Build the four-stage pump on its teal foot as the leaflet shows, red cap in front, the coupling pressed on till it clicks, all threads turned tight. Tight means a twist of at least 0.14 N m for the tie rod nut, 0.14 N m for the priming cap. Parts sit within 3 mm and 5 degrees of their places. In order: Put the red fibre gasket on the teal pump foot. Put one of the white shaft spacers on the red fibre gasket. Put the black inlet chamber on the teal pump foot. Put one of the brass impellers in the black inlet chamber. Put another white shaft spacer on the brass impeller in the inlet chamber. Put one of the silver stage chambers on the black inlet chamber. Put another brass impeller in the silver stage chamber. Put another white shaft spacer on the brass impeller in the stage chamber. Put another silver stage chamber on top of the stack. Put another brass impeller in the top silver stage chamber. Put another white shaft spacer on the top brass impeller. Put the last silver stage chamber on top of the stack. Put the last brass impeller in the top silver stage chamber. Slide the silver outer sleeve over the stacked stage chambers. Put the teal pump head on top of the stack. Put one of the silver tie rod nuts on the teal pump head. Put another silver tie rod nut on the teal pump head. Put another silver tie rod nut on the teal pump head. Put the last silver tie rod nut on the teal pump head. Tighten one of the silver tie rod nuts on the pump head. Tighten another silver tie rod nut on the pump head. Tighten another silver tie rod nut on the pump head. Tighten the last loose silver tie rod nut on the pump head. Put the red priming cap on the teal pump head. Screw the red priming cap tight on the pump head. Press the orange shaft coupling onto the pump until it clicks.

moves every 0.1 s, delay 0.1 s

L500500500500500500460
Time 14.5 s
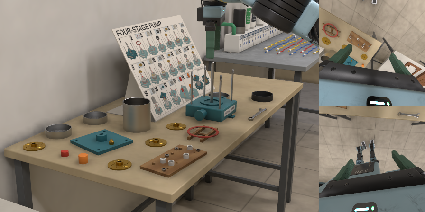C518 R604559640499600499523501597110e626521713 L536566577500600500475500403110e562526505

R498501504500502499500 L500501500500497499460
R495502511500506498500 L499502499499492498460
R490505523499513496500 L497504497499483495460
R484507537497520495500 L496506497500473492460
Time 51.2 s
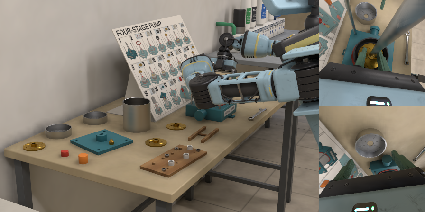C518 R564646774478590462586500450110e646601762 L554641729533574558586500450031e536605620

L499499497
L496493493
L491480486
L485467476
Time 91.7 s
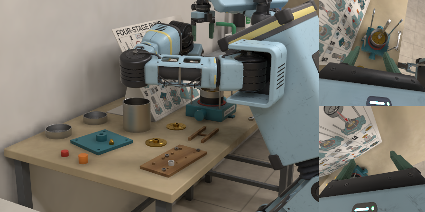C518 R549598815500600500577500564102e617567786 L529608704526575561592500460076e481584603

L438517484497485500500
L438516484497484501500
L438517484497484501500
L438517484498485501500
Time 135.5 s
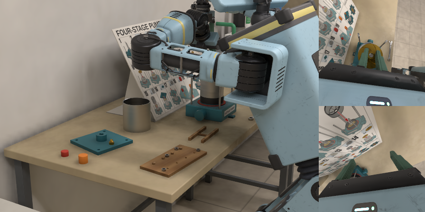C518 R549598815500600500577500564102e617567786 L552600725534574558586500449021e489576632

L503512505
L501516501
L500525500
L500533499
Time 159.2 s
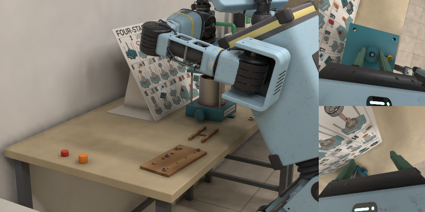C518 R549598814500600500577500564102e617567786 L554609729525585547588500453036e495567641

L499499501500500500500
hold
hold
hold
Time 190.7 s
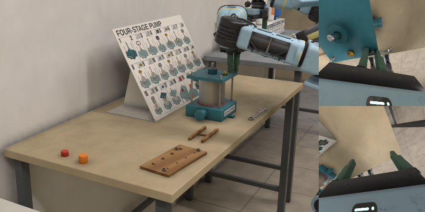C518 R619598848500600500576500565102e687567820 L575616732500600500583499556020e559564656

L500492500
L500483500
L500471501500501500500
L498463499499502500500
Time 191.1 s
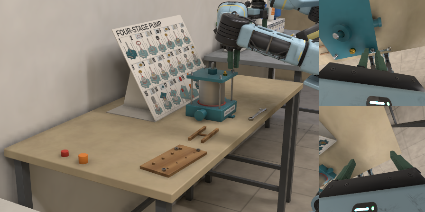C518 R619598848500600500576500565102e687567820 L575611732500600500583499556020e560562656

L494470489500504500500
L489486477500505500500e495493477
L482501463500505500500e490500464
L476512453500506500500
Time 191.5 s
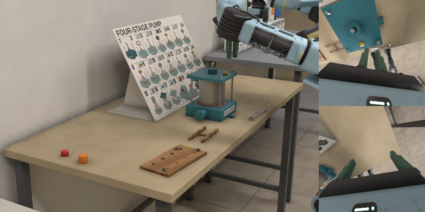C518 R619598848500600500576500565102e687567820 L571601725500600500586500550020e560557651

L474517448500507499500
L473517446499506499500
L473517445499506500500
L473518445500507500500
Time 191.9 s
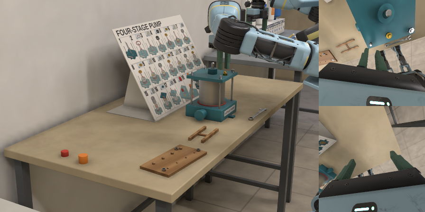C518 R619598848500600500576500565102e687567820 L559608702500600500591499542020e555563628

L473518445500507500500e506515445
L474518445499506500500e510512450
L473517446499506500500e513513452
L473517446500507500500
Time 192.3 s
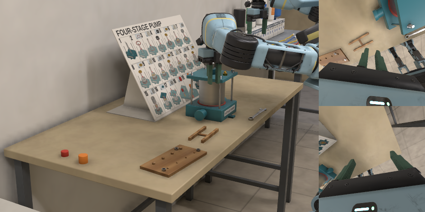C518 R619598848500600500576500565102e687567820 L547616677500600500595500532020e558570604

L473517445500507500500
L473518445499506500500
L473517446499506500500
L473517446500507500500
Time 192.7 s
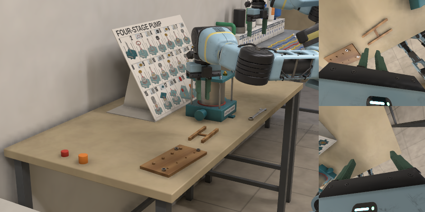C518 R619598848500600500576500565102e687567820 L537623656501600500597499524020e566577585

L473517445500507500500
L473518445500506500500
L473518445500506500500
L473517445499507501500
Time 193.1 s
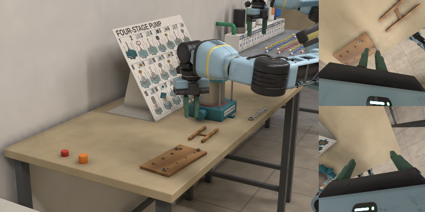C518 R619598848500600500576500565102e687567820 L523631628501600501599499513020e574582573

L473517446499507501500
L473518446500507500500
L473517446500507500500
L474517447500506501500e499499499
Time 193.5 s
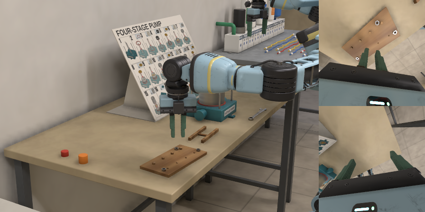C518 R619598848500600500576500565102e687567820 L513638607501600500600499503020e579584568

L477518454500505501500
L481518464499504501500
L489519480499503500500
L495516494
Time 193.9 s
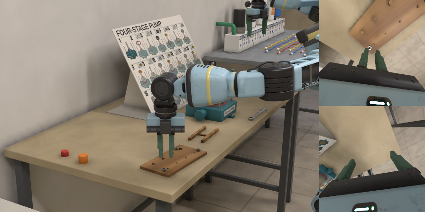C518 R619598848500600500576500565102e687566820 L502648585501600500600499495020e578585569

L499509499
hold
hold
L500500501
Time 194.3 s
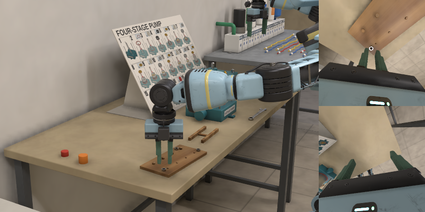C518 R619598848500600500576500565102e687566820 L502651584501600500600499494020e577586570

hold
hold
L499505500500498500500
L498511500500497501500
L498515500
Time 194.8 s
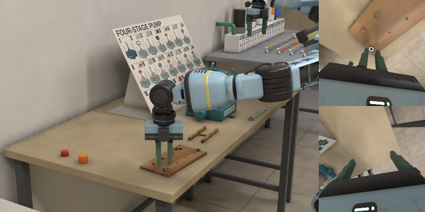C518 R619598848500600500576500565102e687566820 L502652584500600500600500496020e577586570

L499515500500499500500
L500513500
L500509500500500500480
L501506500500500500500
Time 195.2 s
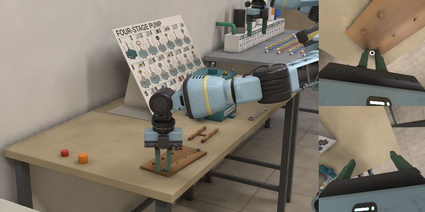C518 R619598848500600500576500565102e687566820 L501657585500600500600500498020e576587571

hold
hold
L500505500
L500499500
L500489500
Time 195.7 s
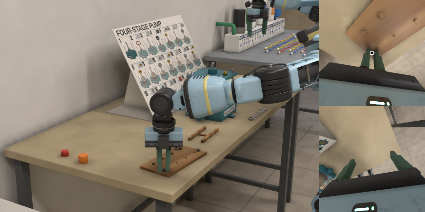C518 R619598848500600500576500565102e687566820 L501657585500600500600500498012e576587571

L500473500500499500500
L500461503
L496463514500499500500
L492471528500498500500
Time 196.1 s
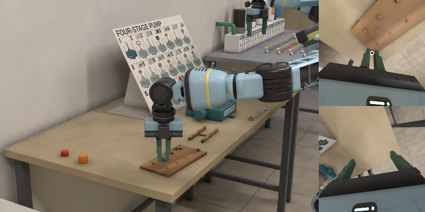C518 R619598848500600500576500565102e687566820 L501647585500600500600500499012e577585570

L487476543e481490520
L485478552500498500500
L485478556500497500500
L487479556500497500500
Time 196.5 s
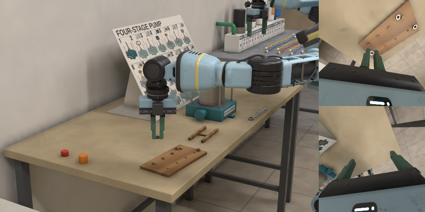C518 R619598848500600500576500565102e687567820 L496635602500600500600500502012e570582578

L490479557500498500500
L494480558500498500500
L500481559500498500500
L506483559500498500500
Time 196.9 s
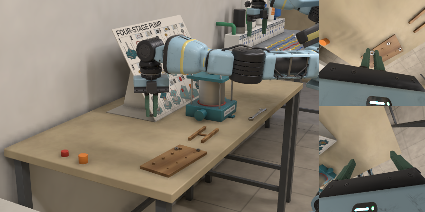C518 R619598848500600500576500565102e687567820 L492626628500600500600500505012e561578593

L513484558500497500500
L518486557e493489523
L523488556501498500500
L527489555501498500500
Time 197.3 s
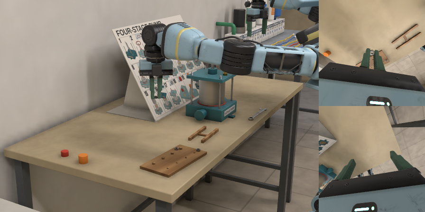C518 R619598848500600500576500565102e687567820 L497619654500600500600500509012e556574605

L529491554500498500500
L529491554500498500500
L529490554500497500500
L529490553
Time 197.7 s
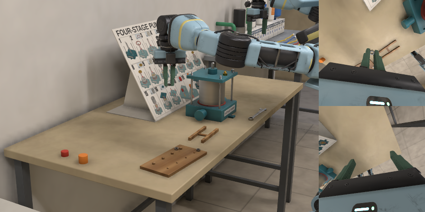C518 R619598848500600500576500565102e687567820 L509614678500600500599500512012e554571616

L530490553501498500500e500489535
L530490554501498500500
L529490554500498500500
L529490554500498500500
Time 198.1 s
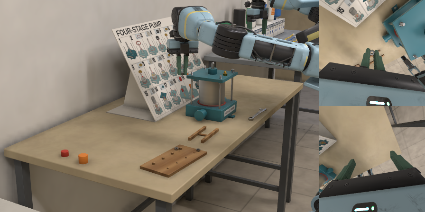C518 R619598848500600500576500565102e687567820 L523610702500600500599500516012e554567632

L529490554501497500500
L529490553
L529490553500498500500
L528491552500498500500
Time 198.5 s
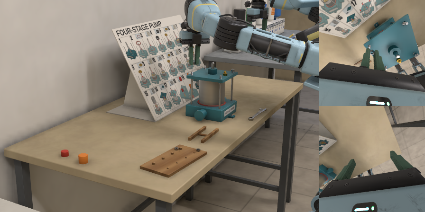C518 R619598848500600500576500565102e687567820 L534606723500600500598500519012e558564653

L525493545500498500500
L520496535
L511504521501499501500
L505511510
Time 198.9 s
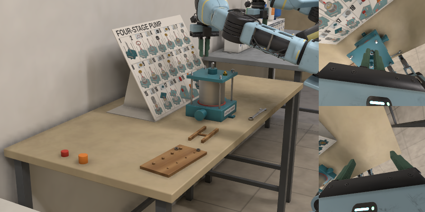C518 R619598848500600500576500565102e687567820 L546602746500600500598500522012e568563673

L501509503
hold
hold
hold
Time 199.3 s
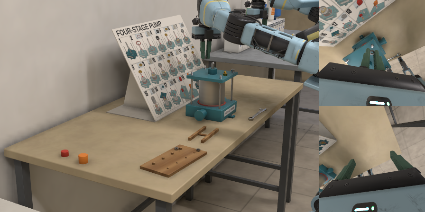C518 R619598848500600500576500565102e687567820 L548606748500600500597500523012e569564675

hold
L500507500
L500514501499500499500
L500517502
L500516501
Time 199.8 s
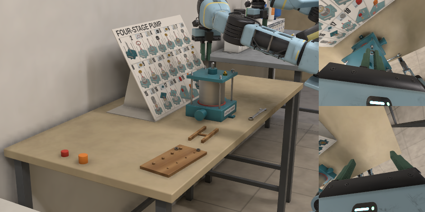C518 R619598848500600500576500565102e687567820 L548608748500600500597500523012e568566675

L501512499
L501508497
L500505498
L500504499
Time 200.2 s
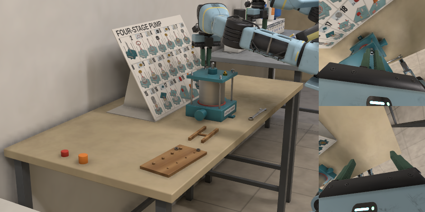C518 R619598848500600500576500565102e687567820 L548614748500600500597500523012e567568674

hold
hold
hold
L501503500
L501505500500500500510
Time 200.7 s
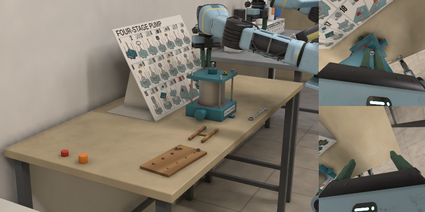C518 R619598848500600500576500565102e687567820 L548615748500600500597500523012e567569674

L500504499500500500508
L500501499
L500500500
L500499501
